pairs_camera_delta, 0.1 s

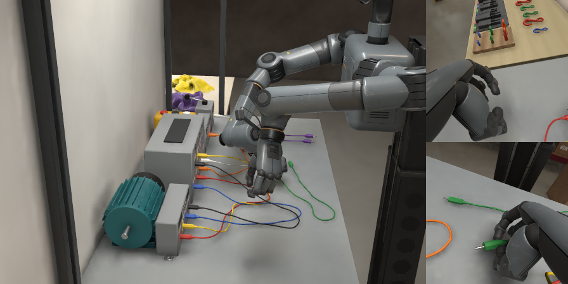R 204 117 1811, -4 69 72, 99 14 -8, 0, tips 13 37 105, 25 56 107, 6 45 64, -13 42 56. L 94 124 1326, -37 81 46, -19 -55 82, 10, tips 17 -28 108, 26 -65 109, 6 -44 75, -13 -41 67. Base. Camera 847, 1 -92 -40

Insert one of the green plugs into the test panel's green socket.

R: position x=-12 y=-35 z=+1 rotation rx=-0.5 ry=-9.1 rz=-2.5 thumb thumb_x=+7 thumb_y=+12 thumb_z=-4 index index_x=-1 index_y=-11 index_z=-6 middle middle_x=+0 middle_y=+0 middle_z=-1 ring ring_x=+0 ring_y=+1 ring_z=-1 | L: position x=+0 y=+0 z=+0 grip=+1 thumb thumb_x=+0 thumb_y=+0 thumb_z=+0 index index_x=+0 index_y=+0 index_z=+0 middle middle_x=+0 middle_y=+0 middle_z=+0 ring ring_x=+0 ring_y=+0 ring_z=+0 | base forward=+0 left=+0 turn_left=+0.0
